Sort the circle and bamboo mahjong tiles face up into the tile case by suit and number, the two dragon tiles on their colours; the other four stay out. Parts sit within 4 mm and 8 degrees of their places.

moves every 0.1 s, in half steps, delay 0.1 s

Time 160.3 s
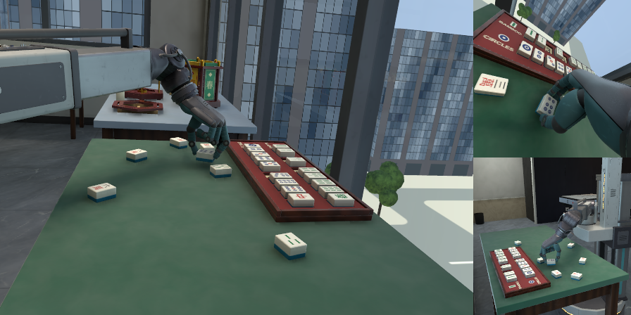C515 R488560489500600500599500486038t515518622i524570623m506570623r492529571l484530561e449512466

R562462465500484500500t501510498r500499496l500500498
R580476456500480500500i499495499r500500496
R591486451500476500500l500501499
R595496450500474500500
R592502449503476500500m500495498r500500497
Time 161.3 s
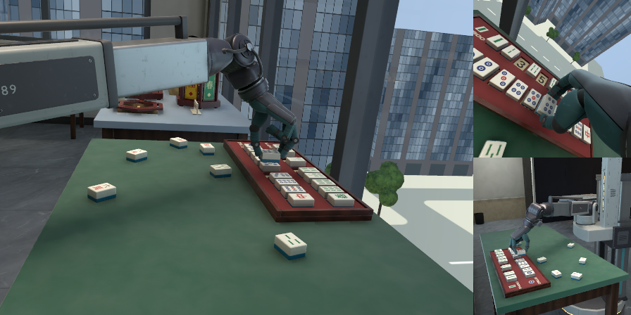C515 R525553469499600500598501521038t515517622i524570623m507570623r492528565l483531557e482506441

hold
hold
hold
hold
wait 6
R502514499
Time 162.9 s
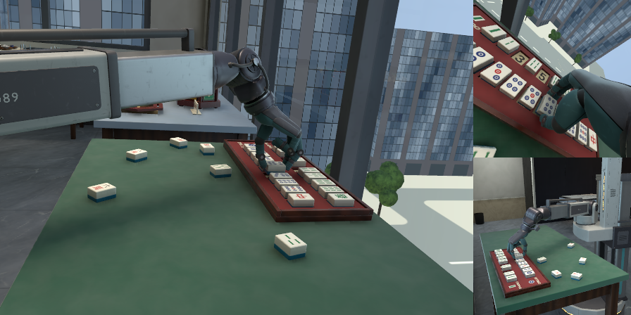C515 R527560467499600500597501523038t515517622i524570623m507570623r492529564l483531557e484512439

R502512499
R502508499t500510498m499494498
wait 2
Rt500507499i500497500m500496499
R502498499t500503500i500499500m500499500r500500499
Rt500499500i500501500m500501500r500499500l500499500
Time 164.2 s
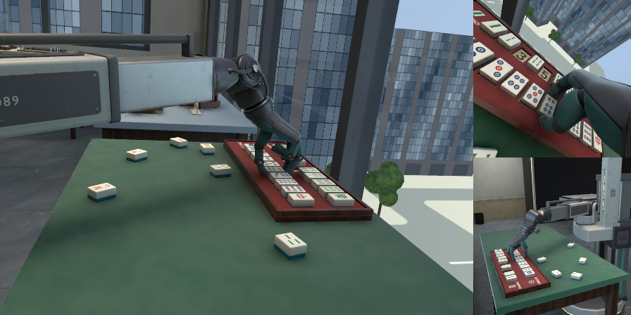C515 R528561467499600500597501523043t515514622i524573623m506572623r492529565l483531556e485513439

R474460502500494500500t500497500m500509500l500500505
R456464506500490500500t500501500i500504500r499501505l500501508
R440474508500486500500l500501505
R425488510502480499500r499501503l499502504
R411500513503478500500r500501503l500501502
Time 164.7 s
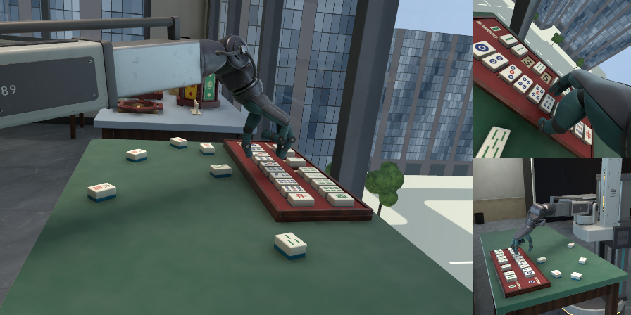C515 R519553469500600499596500530059t515510622i524584623m506584623r491530574l482531566e477506439

R415512510501480502500l500501502
R429516509500482503500r500500502
R448516507501486502500l500500503
R465512504500490500500
R483506501l500500501
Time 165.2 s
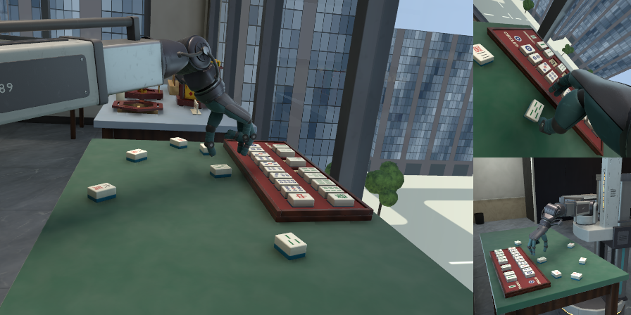C515 R499555472500600500589500545058t515511622i524584623m506584623r491531578l482533569e461508436

Rl500500501
R503500498501500502500
hold
R502498499
hold
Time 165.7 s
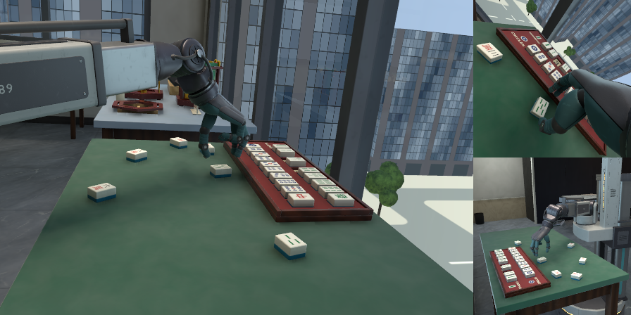C515 R496556472500600500588500547058t515511622i524584623m506584623r491531578l481532570e459509435

hold
R504518499t500503500i500498500m500497500
R506538501t500506500i500495500m500493500
R504540499t500509500i500491500m500490500
R502532499t500510500i500490500m500490500
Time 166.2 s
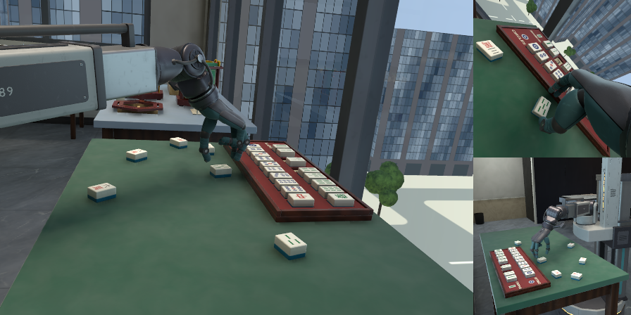C515 R497560472500600500588500547053t515513622i524582623m506581623r491531578l481532570e459512436

R502520499i500496500m500495500
R502512499t500501500i500496500m500499500
R502506499t501498499i500496499m500497499l501500500
Rt501506498i499492499m500494498r500499496l501500498
Rt502514497i499491499m500491498l502499496
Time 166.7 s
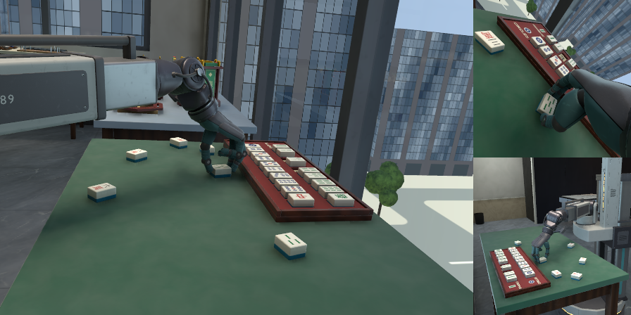C515 R497565473500600500588500547040t515518622i524573623m506573623r491531578l482532570e459517436

Rt501516496m500493498r500499496
R503498498t501517496i499491498m500492498r500499496l502500496
R503488498t501514498i499491499r500499496l501500496
R504474499t501512498i499492499m500493499r500499496l501499496
R514456502t501511498r500499496l501499496
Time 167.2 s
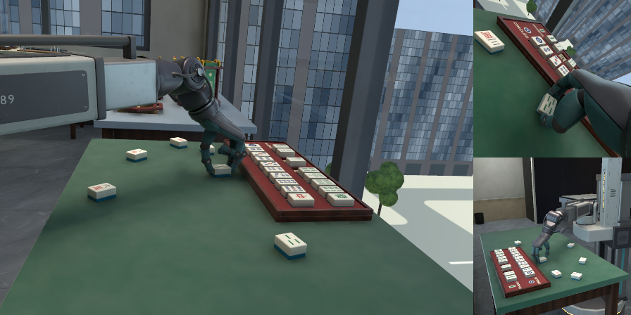C515 R497565472500600500588500547037t515519622i524571623m506571622r492530573l483531564e459516436

R531448504500504500500t501511498i500494499m500495499r500499496l501500496
R554452509500508500500r500499496
R575462513500512500500t501510498r500499496l500500498
R596476517500516500500r500500496l500500498
R607488518500516500500
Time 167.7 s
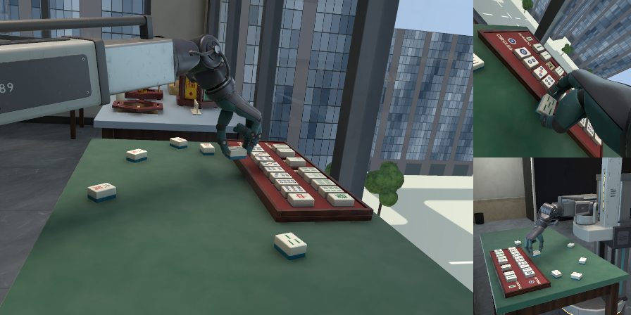C515 R507553475500600500590500543038t515518622i524570623m507571623r492528567l483531558e468506440

R615496518500518500500
R613502519502518499500i499495499r500501497
R602506518502516499500
R589508515502514499500
R566506510499510498500
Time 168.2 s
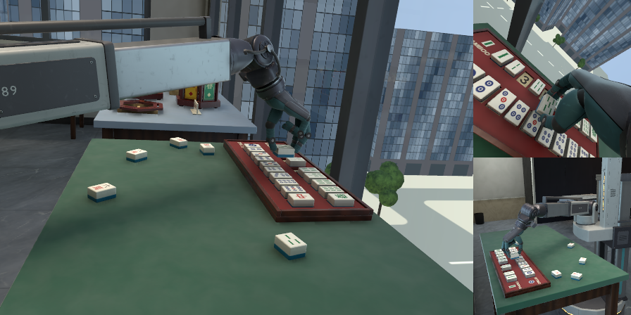C515 R535552480499600500596501528038t515518622i524571623m507571623r492529564l483531556e493505450

R542504506499506498500
R521502501
R507500500502502499500
hold
hold
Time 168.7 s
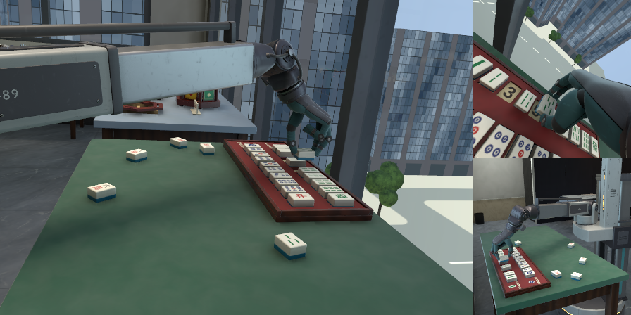C515 R546553482500600500597500523038t515518622i524571623m507571623r492529564l483531556e502506454

hold
hold
hold
R500514497
R500528497
R502534496
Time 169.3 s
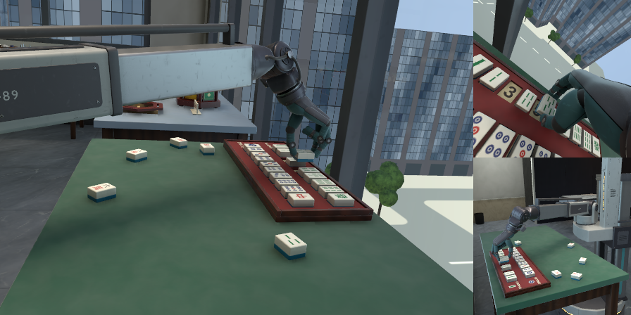C515 R545555482500600500597500523038t515518622i524571623m507571623r492529564l483531556e502507454

R502528496
R500520497
R500514497
R500510497
R502508499
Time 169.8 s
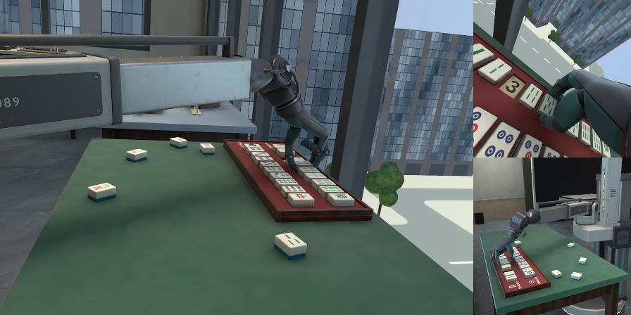C515 R545562481500600500597500523038t515518622i524571623m507571623r492529564l483531556e502513453

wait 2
Rt501507499i499496500m499496499r500500499
R502498499t500502500i500499500m500499500
Rt500499500i500501500m500501500r499500500
Rr499500500
Ri500501500m500501500r500500499
R500496497t500499500i500501500m500501500r500500499
R500488497t500497500i500503500m500503500
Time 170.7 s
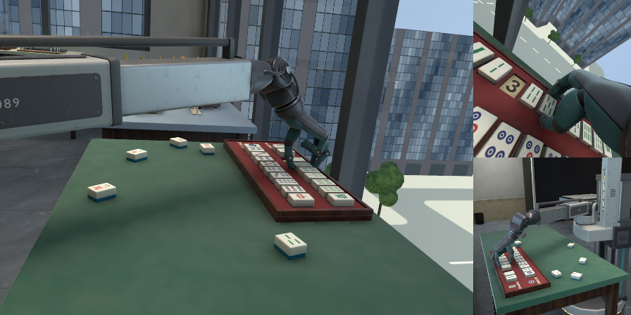C515 R545562481500600500597500523041t515516622i524572623m506572623r492529565l483531556e502514453

R499476496500502500500t500494500i500508500m500508500r500500503l500500503
R499466486500510500500t500493500i500511500m500511500r500501506l500500508
R495462471500518500500t500496500l500500506
R491466449500528500500t501500500l500501509
R488472429500534500500t500502500r499501503
